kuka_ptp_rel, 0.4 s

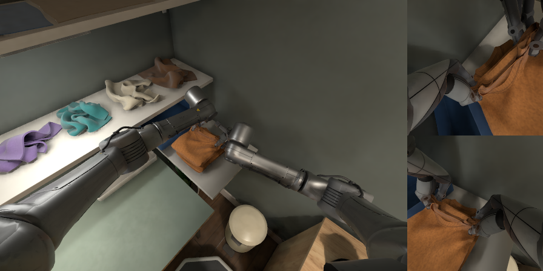R joints 29 32 -52 101 15 -70 107, 643 -106 960, 8 50 -86, 82 -52 -22, 0, tips 16 39 136, 26 56 136, 6 56 137, -11 51 132. L joints 60 6 -59 51 38 -68 4, 746 -1 963, -6 44 -90, -68 64 35, 3, tips 16 -36 136, 24 -55 136, 7 -56 137, -11 -52 132. Torso joints 928. Base. Camera 134 -5 1623, 64 -4 -76, -6 -100 0

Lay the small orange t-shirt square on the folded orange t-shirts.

R: PTP_REL {A1 0.80, A2 1.74, A3 0.35, A4 -1.90, A5 5.94, A6 4.29, A7 -2.44}
R: GRIP(0.0)
R: SET_thumb({thumb_x 0.0, thumb_y -0.1, thumb_z -1.0})
L: PTP_REL {A1 2.22, A2 -3.47, A3 -0.77, A4 -8.04, A5 1.55, A6 2.61, A7 -1.61}
L: GRIP(0.0)
